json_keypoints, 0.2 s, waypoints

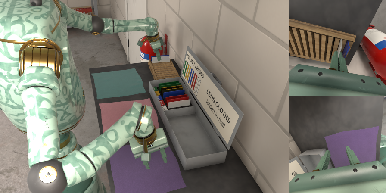R 352 -381 123, 26 -1 -97, -97 1 -26, 50. L 590 409 58, 25 -3 -97, 5 100 -1, 2. Base. Camera 160 -998 861, 19 78 -59, 97 -24 0
{"right": {"points": [320.1, -380.2, 238.6, 385.2, -382.0, 131.9, 317.9, -381.0, 113.7]}, "left": {"points": [560.1, 411.8, 174.4, 590.9, 419.8, 58.2, 589.7, 397.7, 58.4]}, "base": [0.0, 0.0, 0.000]}

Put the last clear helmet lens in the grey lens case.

{"right": {"points": [320.0, -380.3, 238.7, 385.1, -382.1, 132.0, 317.8, -381.1, 113.8]}, "left": {"points": [559.2, 411.3, 194.6, 591.3, 420.6, 78.7, 589.8, 396.8, 78.9]}}
